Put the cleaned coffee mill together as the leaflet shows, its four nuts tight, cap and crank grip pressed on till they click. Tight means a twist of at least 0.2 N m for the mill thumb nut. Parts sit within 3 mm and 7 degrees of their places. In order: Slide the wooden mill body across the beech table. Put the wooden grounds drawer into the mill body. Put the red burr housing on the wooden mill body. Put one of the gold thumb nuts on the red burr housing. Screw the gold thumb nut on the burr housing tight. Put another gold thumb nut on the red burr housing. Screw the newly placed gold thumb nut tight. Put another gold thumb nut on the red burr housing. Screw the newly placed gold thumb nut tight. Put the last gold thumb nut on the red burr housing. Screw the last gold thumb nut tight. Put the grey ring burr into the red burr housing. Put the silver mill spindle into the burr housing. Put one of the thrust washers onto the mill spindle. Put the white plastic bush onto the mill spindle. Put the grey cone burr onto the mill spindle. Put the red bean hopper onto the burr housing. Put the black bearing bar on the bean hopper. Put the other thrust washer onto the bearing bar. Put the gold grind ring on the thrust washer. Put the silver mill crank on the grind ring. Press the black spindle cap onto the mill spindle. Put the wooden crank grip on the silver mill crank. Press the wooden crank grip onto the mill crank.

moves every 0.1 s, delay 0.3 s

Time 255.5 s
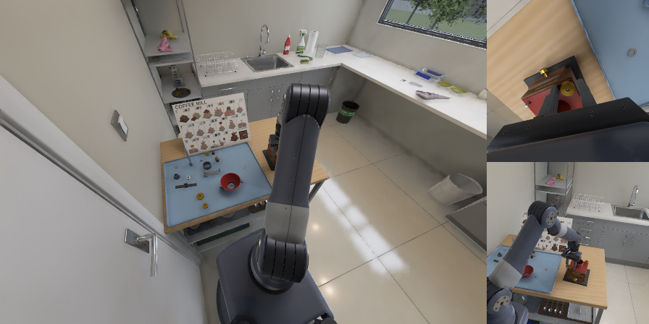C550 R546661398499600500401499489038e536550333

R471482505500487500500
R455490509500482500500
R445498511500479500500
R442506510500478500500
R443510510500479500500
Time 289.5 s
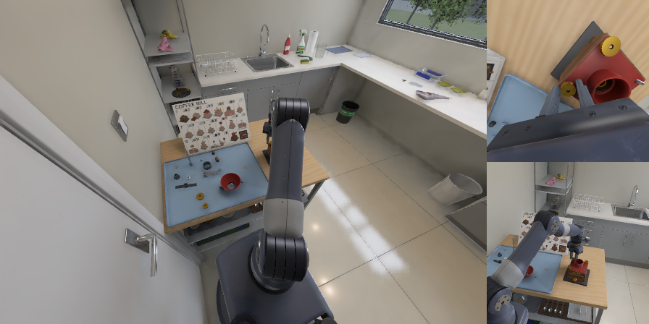C550 R540661420500600500598500478033e533565346

R500499499500448500500
R500499499499448500500
R500499499499448500500
R500499499500448501500
R501499499500448501500
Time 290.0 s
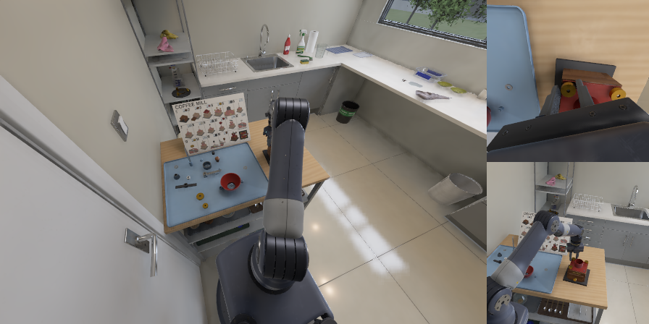C550 R540661420500600500565500576033e533565346

R501499499500449500500
R500499499500448500500
R500499499500449500500
R500500499500448500500
R500499499500453500500
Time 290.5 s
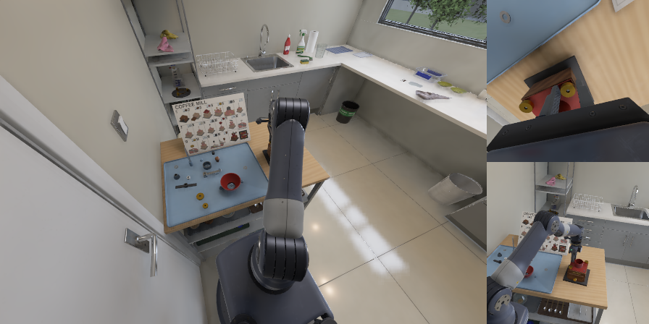C550 R540661420500600500472500596033e533565346

R500499499500470500500
R500499499500490500500
hold
hold
R500499499500522500480
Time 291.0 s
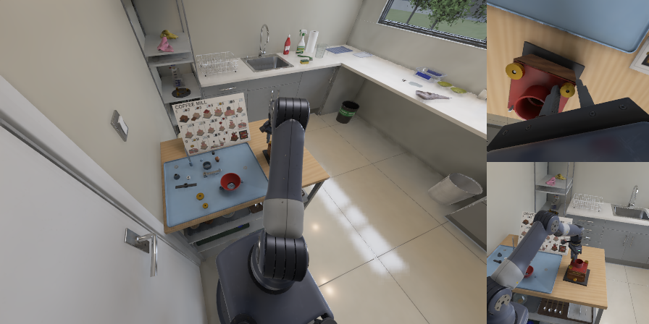C550 R540661420500600500419500558033e533565346

R500499499500544500500
R500500499501552500500
R500500499501552500500
R500500499500553500500
R500500499500552500500
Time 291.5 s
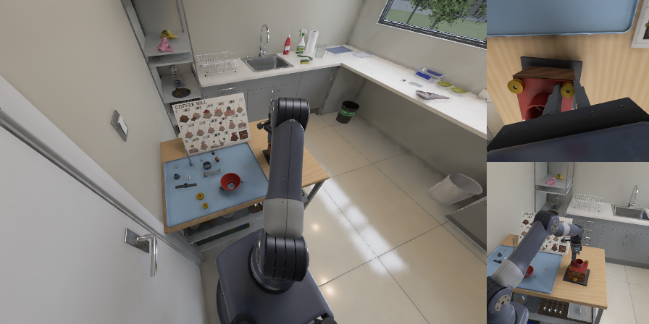C550 R540661420500600500458500591025e533565346

R500500499501552499500
R500500499500552499500
R500500498500552500500
R500500498501553500500
R500500498501553500500
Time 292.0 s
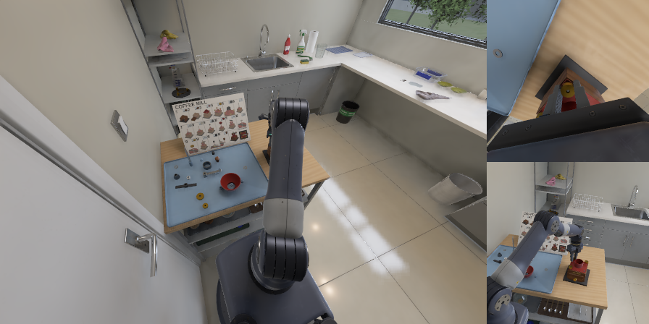C550 R540661420501600500553500585025e533565346

R500500498500553500500
R500500498500551500500
R499500498500552499500
R499500498500553499500
R499500498500550500500
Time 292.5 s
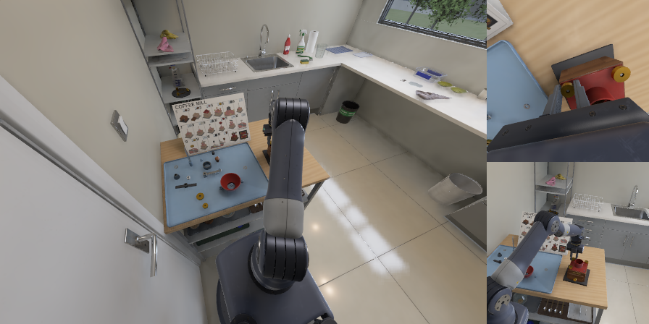C550 R540661420500600500600500502025e533565346

R499500498500537500500
R499500498500524500500
R499500498500518500500
R499500498500517500500
R499500498500517500500
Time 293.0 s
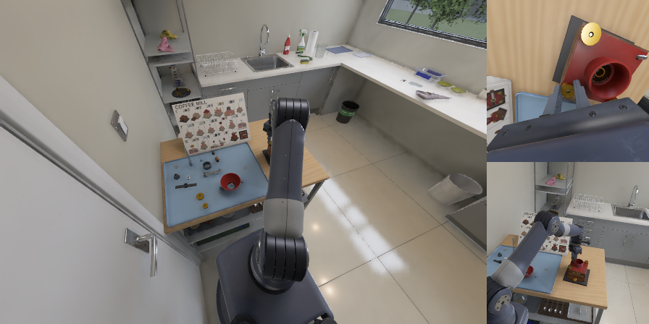C550 R540661420500600500575500434025e533565346

R499500498500520500500
R499500498500532500500
R499500498500545500500
R499500498500551499500
R498500499500552499500
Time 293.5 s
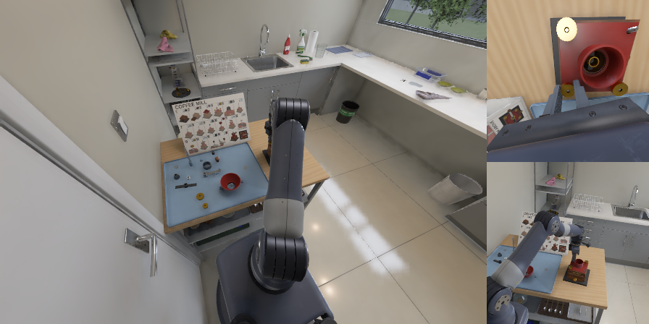C550 R540661420500600500538500407024e533565346

R498500499501552500500
R500499499500493500500
hold
R501499499
hold
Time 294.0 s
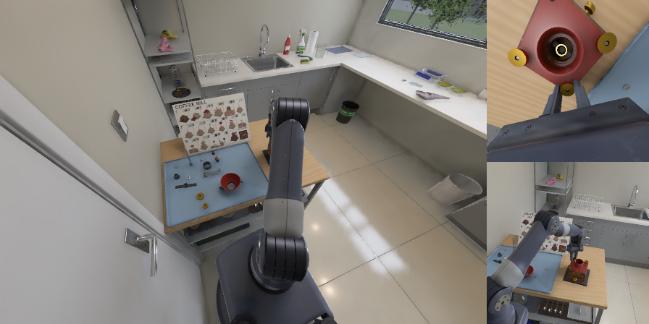C550 R540661420500600500463500407025e533565346

hold
R501499499500517500500
R500499499500535500500
R500499499501541500500
R500499499501539499500
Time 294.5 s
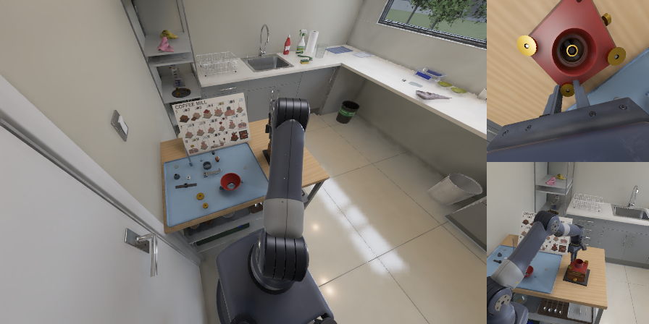C550 R541661420500600500477500403025e533565346

R500499499500524499500
R500499499500509500500
hold
hold
R500499499500500500515
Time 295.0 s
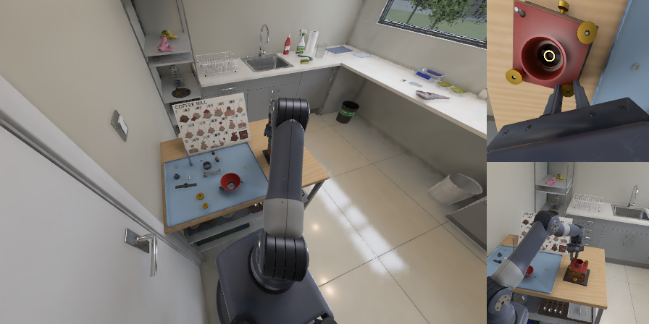C550 R540661420500600500431500427023e533565346

hold
hold
hold
hold
hold
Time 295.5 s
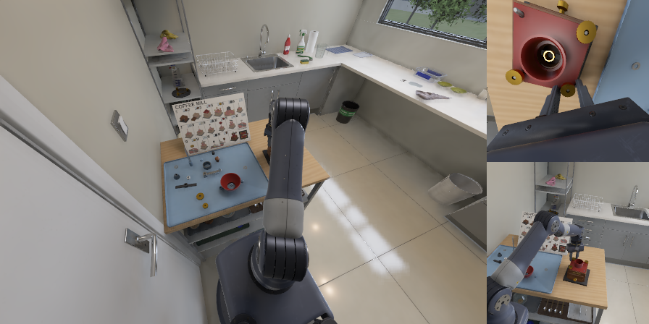C550 R540661420500600500431500427038e533565346

R500493499500499500500
R499481498500498500500
R490476489500492500504
R475480474500483500500
R463490462500476500500
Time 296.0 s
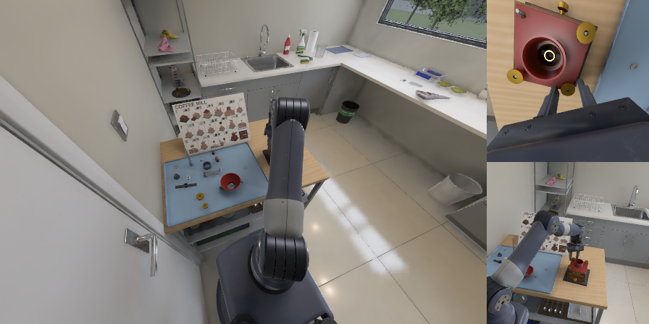C550 R540658420500600500432500426038e533563345

R457499457500473500500
R457504456500473501500
R457506456500472501500
R457507456499472500500
R456507456499472500500
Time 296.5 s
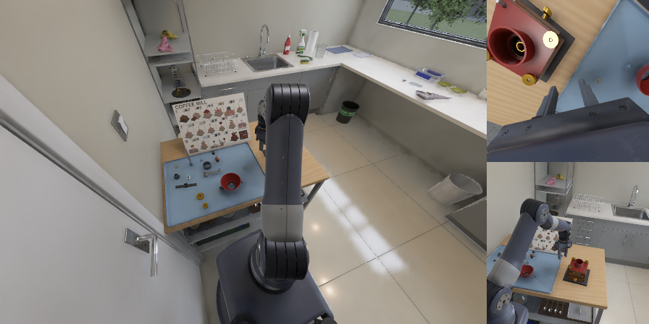C550 R521654400500600500470500405042e523548332

R457507456499473501500
R458507456499473501500
R456507456500472501500
R457507456500473501500
R456508455499473500500
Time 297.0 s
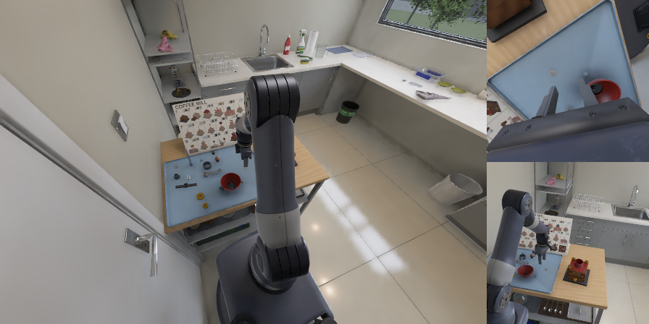C550 R497659376500600500523500403042e512540320

R456507456499472500500
R456509455499472501500
R457510455500472501500
R458512458500473501500
R462513462499476501500
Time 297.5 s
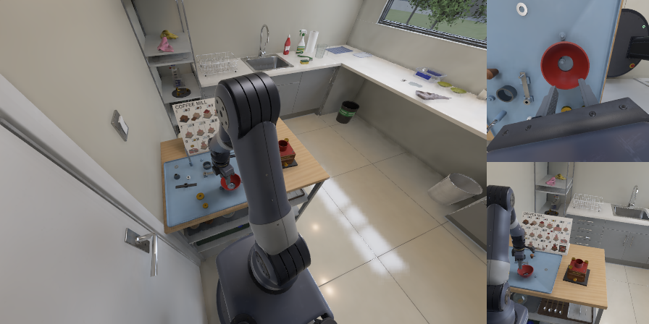C550 R474663351501600500569499428042e500537310

R470512469499481501500
R479509478499486501500
R488505488499492501500
R495502496500497500500
hold
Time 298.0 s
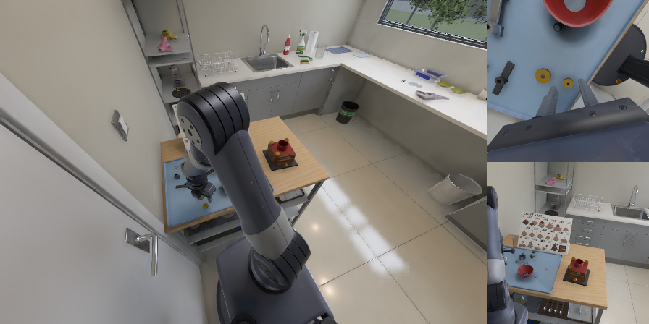C550 R456669333500600500592500462042e487539304

hold
hold
hold
hold
R502499500
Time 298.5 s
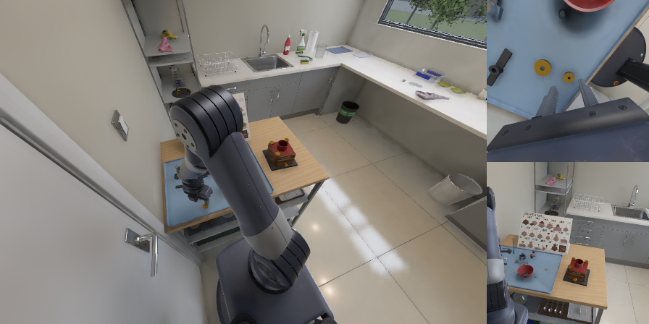C550 R454670332500600500593500464042e486539304

hold
hold
R501500500
hold
hold
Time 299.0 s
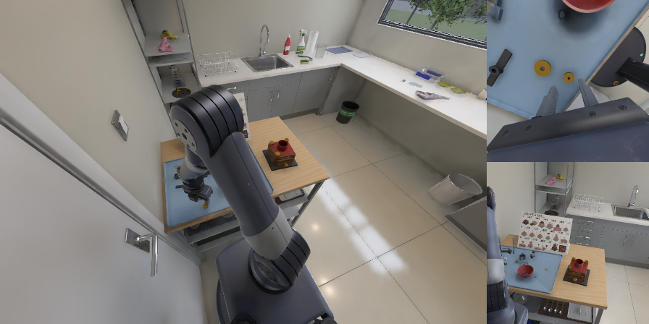C550 R454670332500600500593500464042e486539304

hold
hold
hold
hold
R502509500
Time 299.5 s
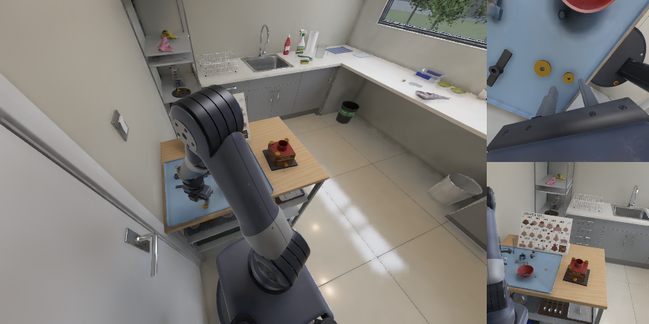C550 R454670332500600500593500464042e486539304

R503519500
R503522500
R502519500500499501500
R502515499
R502511499
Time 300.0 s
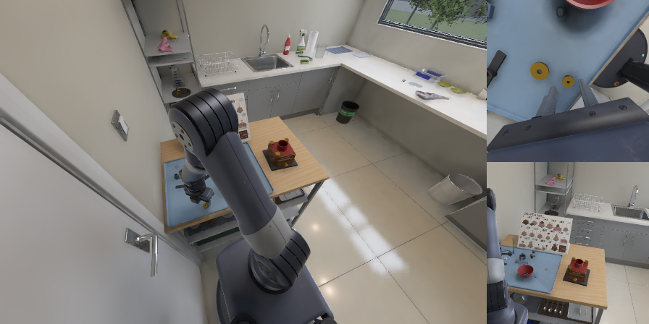C550 R455677332501600500593500464042e483543307

R501506500
hold
hold
R501499500500500500471
hold
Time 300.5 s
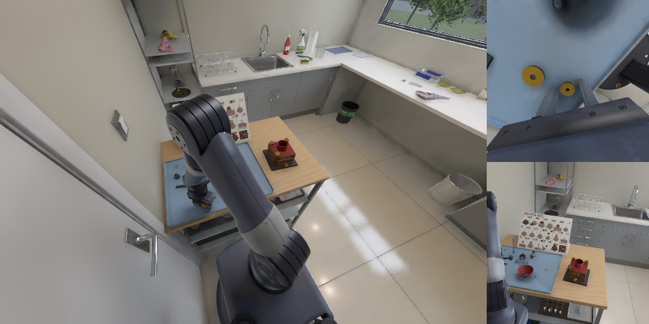C550 R455682332500600500594500465042e480546310

hold
hold
hold
hold
hold
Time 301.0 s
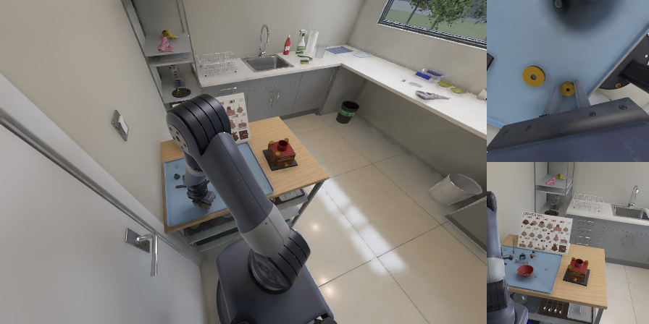C550 R455682332500600500594500465025e480546310

hold
R506488502500495500500
R512477507500489500500
R523470514500482500500
R535466521499476500500
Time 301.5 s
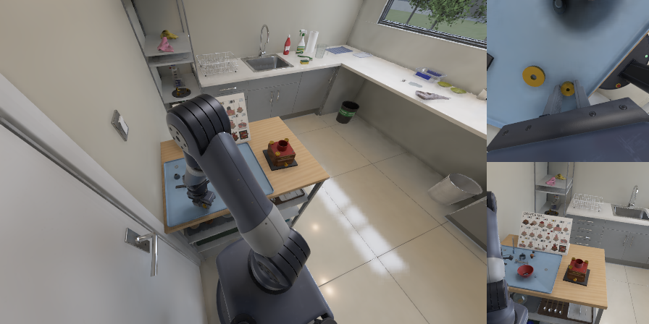C550 R456680332500600500595500468025e482545310

R543469526499473500500
R548474530500472500500
R551481531500471499500
R552487531500472499500
R554488533500471499500
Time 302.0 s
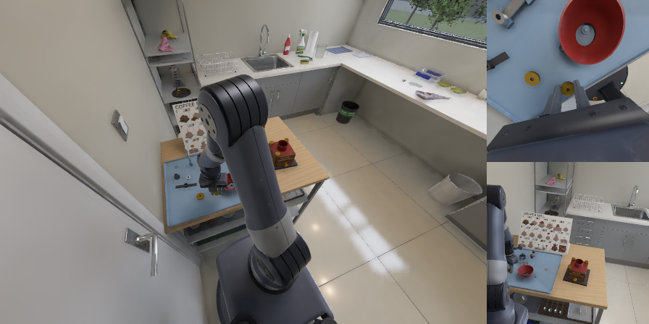C550 R475664344499600499599501512025e500535307

R552489532500471500500
R553489533500471500500
R553490532501472499500
R554489533501471499500
R553489533500471499500
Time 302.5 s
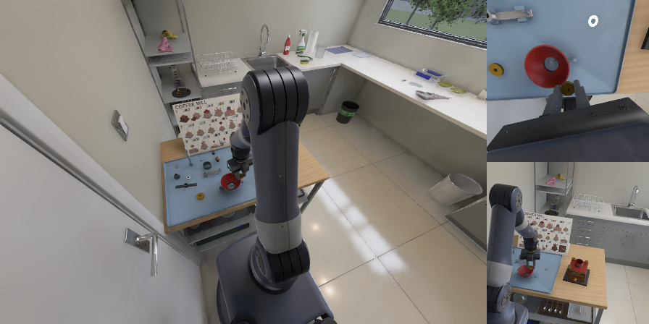C550 R502657362499600499578502562025e515534311

R554490533500471499500
R553490532500471500500
R553490532500471500500
R552490533500471500500
R552491533500471499500
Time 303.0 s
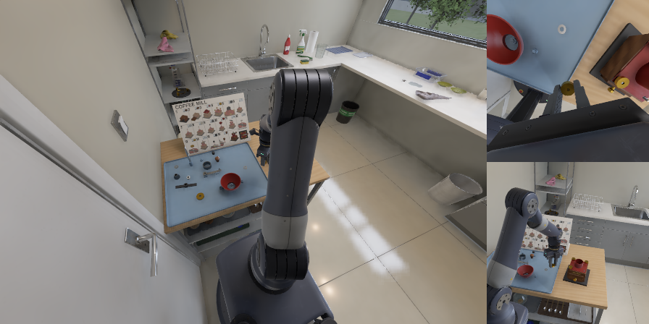C550 R531652380499600499534501594025e528537318

R552492532501471499500
R550496530501473500500
R544500526500476500500
R530506518500482500500
R517509510500488500500
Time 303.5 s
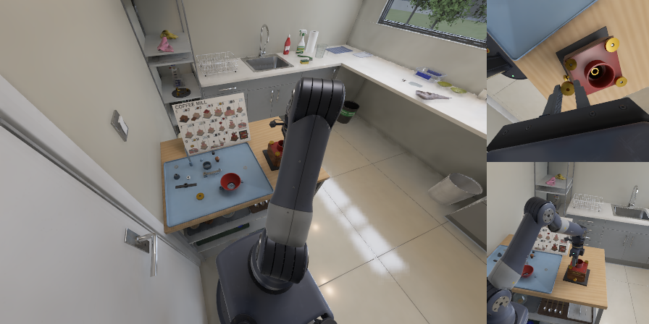C550 R559647398500600500481500598025e541546328

R507506504501494499500
hold
R500499499
hold
hold
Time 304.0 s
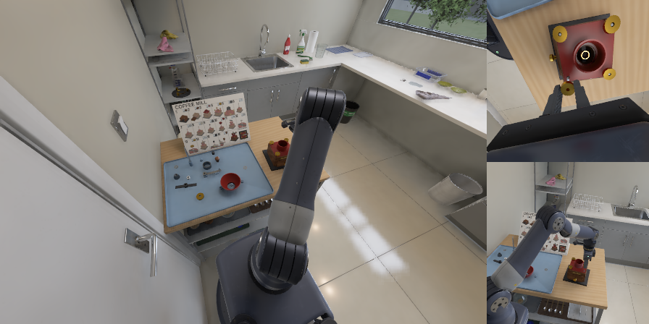C550 R568650404500600500462500593025e545552333

hold
R499499499
R498499498
hold
hold
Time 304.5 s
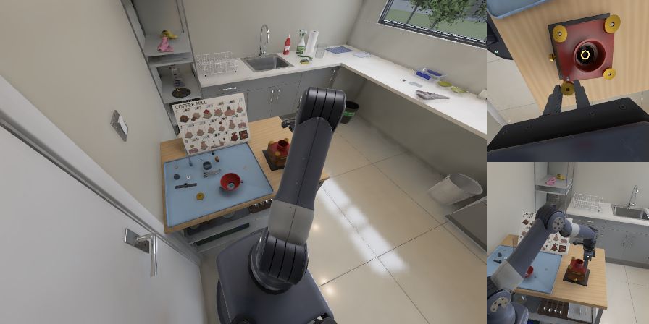C550 R568650404501600500462500593025e545552333

hold
hold
hold
hold
hold
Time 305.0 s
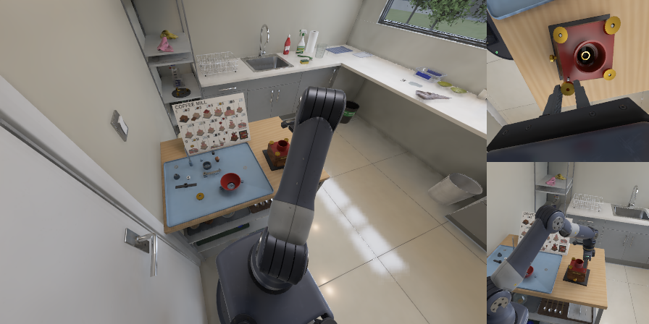C550 R568650403501600500462500593025e545552333

hold
R501507500
R501513500500500501500
R501514500
R501511499
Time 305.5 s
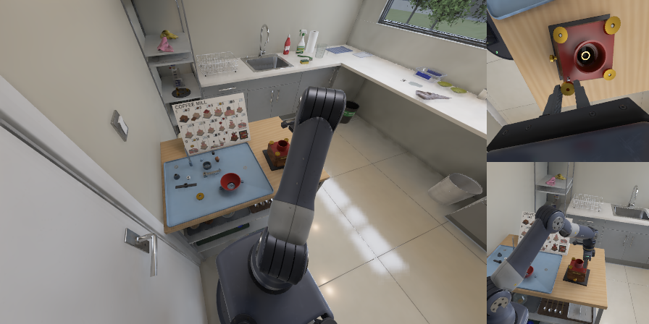C550 R568651404501600500462500593025e545553334

R500507499
hold
hold
hold
R500500499
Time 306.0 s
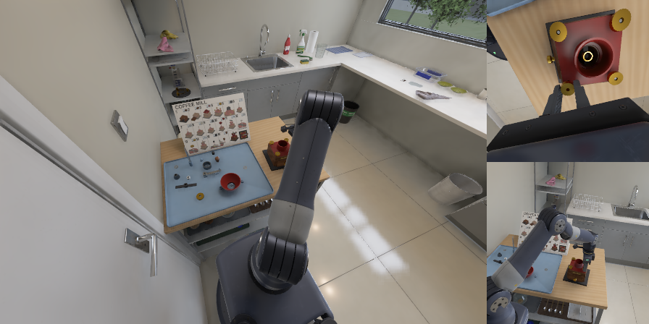C550 R568657404500600500462500593025e546555336

R500502499
R500504499
R500504499
R500504499
R500504499
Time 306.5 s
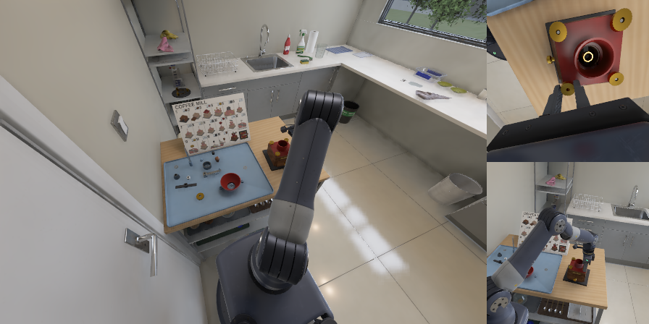C550 R568658404500600500462500593025e546556336

R500503499
hold
hold
R500500499500522500500
R500500499500544500500
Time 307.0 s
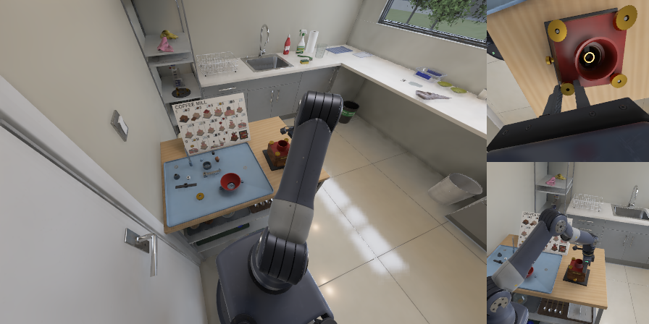C550 R568660404500600500462500593025e547556337

R500500499500552500500
R500500499500553500500
R500500499500552500500
R500500499500552500500
R500501499499552500500
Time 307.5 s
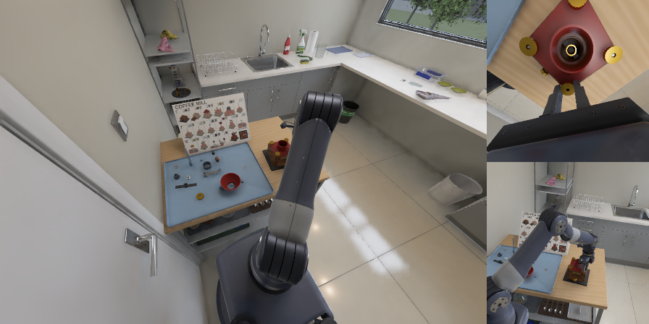C550 R568660404499600500534500594025e547556336

R500501499499553500500
R500501500500553499500
R500501500500552499500
R500501500500553500500
R500501500500554500500
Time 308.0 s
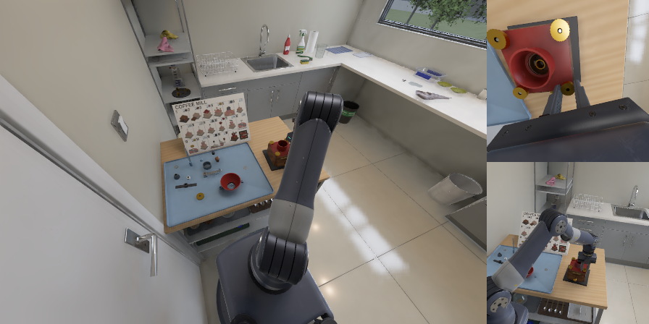C550 R568660404499600500597501523025e547556337

R500501500500552499500
R500501500500552499500
R500501500500552500500
R500501500500552500500
R500501500500552499500
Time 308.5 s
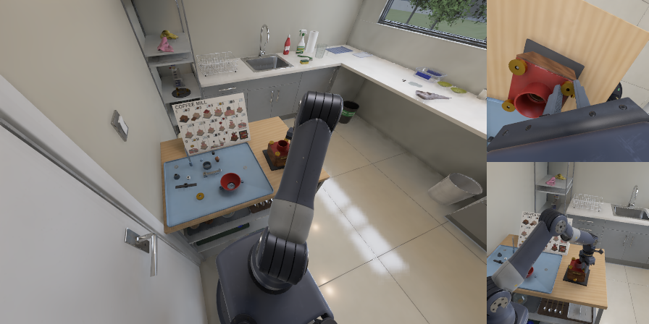C550 R568660404499600500571501430025e547556337

R500501500500553499500
R500501500500553499500
R500501500500552499500
R500501500500552499500
R500501500501553500500
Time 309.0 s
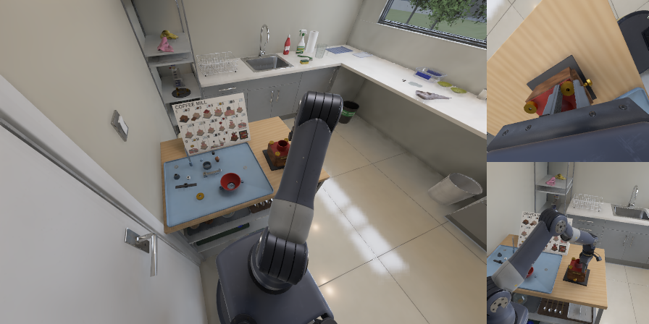C550 R568660404500600500479500402025e547556337

R500501500501553500500
R500501500500553499500
R500501499500553499500
R500501499500545499510
R500501500500508500508
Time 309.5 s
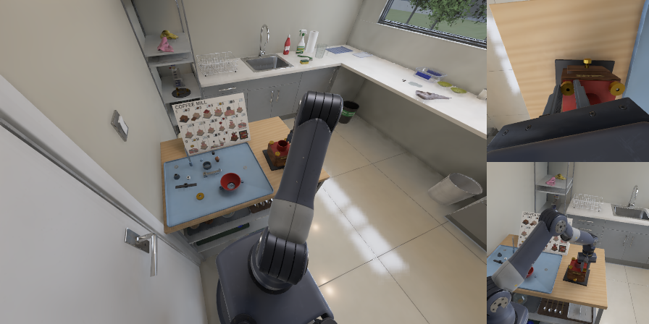C550 R568660404500600500406500465025e547556337

R500501500500467500500
R500499499501448500500
R500498499501445500500
R500499499500446500500
R500500500500445500500
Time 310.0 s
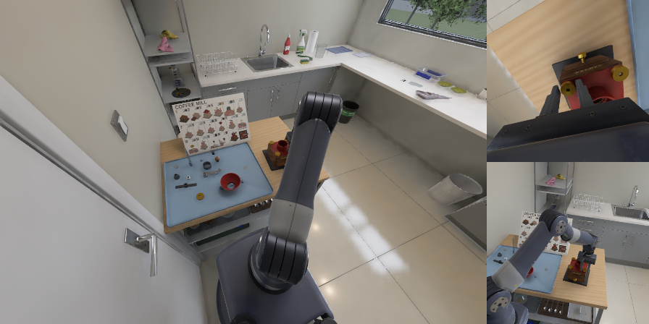C550 R568660404500600500406500466033e547557337

R500500500500446500500
R500499499500445500500
R499499499500446500500
R499499499500446501500
R500499499500447501500
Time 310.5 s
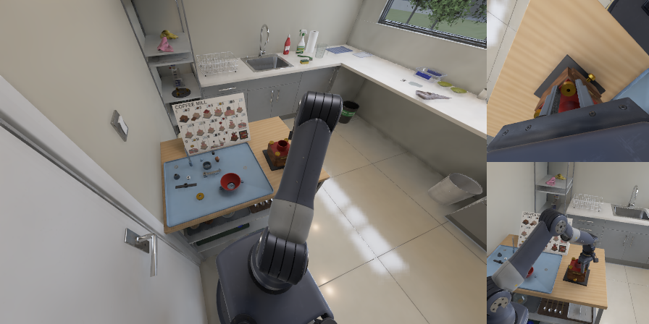C550 R568660404500600501491501400033e547556337

R501499499500445500500
R500499499500445500500
R499500499500445500500
R500500499500445500500
R500499499500445500500
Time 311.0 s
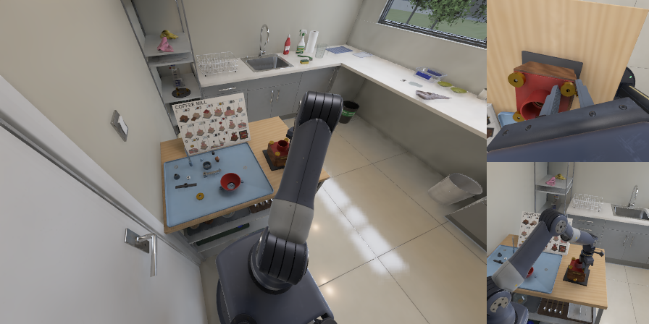C550 R568660404499600501574501433033e547556337

R500499499500445500500
R500499499500446500500
R500499499500445500500
R500499499500445500500
R500500499500446500500
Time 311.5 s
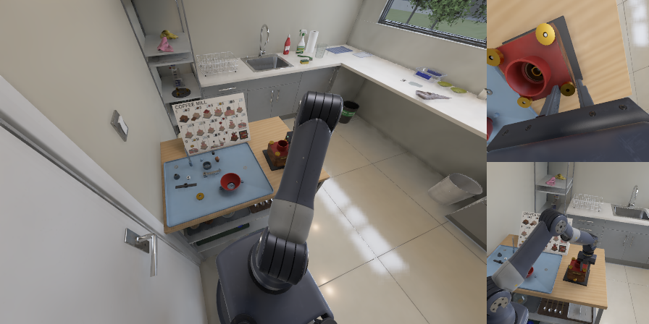C550 R568660404499600500592500540033e547556337

R500500499500445500500
R500499499500446500500
R500499499500446500500
R500499500500445500500
R499499500500445500500
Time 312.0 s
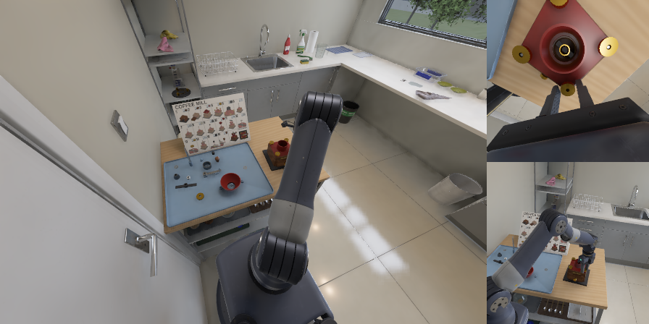C550 R568660404500600500512500599033e547556337

R499499499500445500500
R500499499500449500500
R500500499500470500500
R500500499500488500500
hold
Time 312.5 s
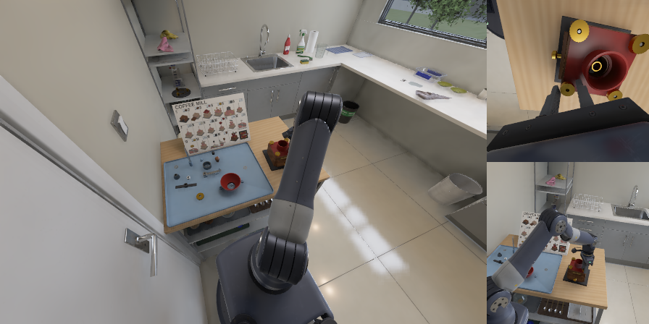C550 R568660404500600500422500563033e547556337

hold
R500499499500524500480
R500499499500547500500
R500499499500553500500
R500500499500553500500
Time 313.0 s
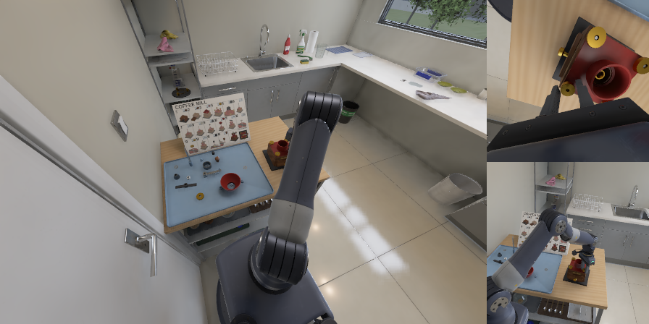C550 R568660404500600500425500566032e547557337

R500500499500554500500
R500500499500556500500
R500500499500555499500
R500500499500555499500
R500500500500554500500
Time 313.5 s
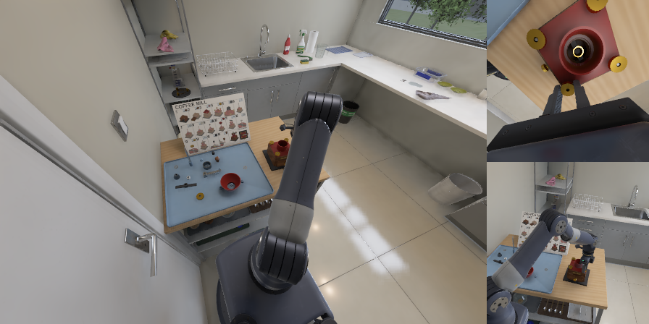C550 R568660404499600500517500599025e547557337

R500500500500554500500
R500500500500555500500
R500500500500555500500
R500500500500555499500
R500500500500553499500
